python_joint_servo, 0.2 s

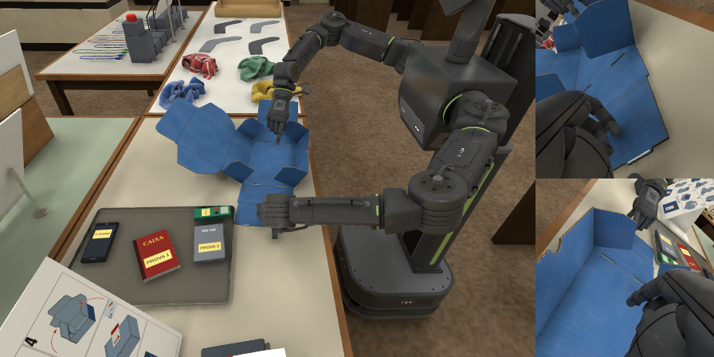R joints 106 35 -114 97 116 -38 -23, 526 -41 77, 0 2 -100, 30 95 2, 55, tips 13 -7 104, 13 85 105, 5 37 62, -9 34 55, -18 33 50. L joints 85 54 -99 69 133 -64 -87, 563 294 3, 8 -5 -100, -7 100 -5, 25, tips 13 -13 91, 13 -66 92, 5 -36 63, -8 -34 55, -18 -33 50. Torso joints 565. Base. Camera 596 844 642, -2 -76 -65, -100 2 1
right.servo_j([1.844, 0.614, -1.984, 1.695, 2.027, -0.658, -0.407])
right.gripper.move(0.055)
right.move_thumb(0.013, -0.007, 0.104)
right.move_index(0.013, 0.085, 0.105)
right.move_middle(0.005, 0.037, 0.062)
right.move_ring(-0.009, 0.034, 0.055)
right.move_little(-0.018, 0.033, 0.050)
left.servo_j([1.479, 0.950, -1.723, 1.205, 2.315, -1.125, -1.517])
left.gripper.move(0.025)
left.move_thumb(0.013, -0.013, 0.091)
left.move_index(0.013, -0.066, 0.092)
left.move_middle(0.005, -0.036, 0.063)
left.move_ring(-0.008, -0.034, 0.055)
left.move_little(-0.018, -0.033, 0.050)
torso.move(0.565)
base.move(0.000, 0.000, 0.000)

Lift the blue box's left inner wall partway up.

right.servo_j([1.965, 0.623, -2.027, 1.792, 1.949, -0.613, -0.187])
right.gripper.move(0.045)
right.move_thumb(0.013, 0.001, 0.100)
right.move_index(0.013, 0.076, 0.098)
right.move_middle(0.005, 0.037, 0.063)
right.move_ring(-0.009, 0.034, 0.056)
right.move_little(-0.018, 0.033, 0.049)
left.servo_j([1.479, 0.952, -1.723, 1.207, 2.315, -1.124, -1.518])
left.move_index(0.013, -0.065, 0.091)
left.move_little(-0.019, -0.032, 0.051)
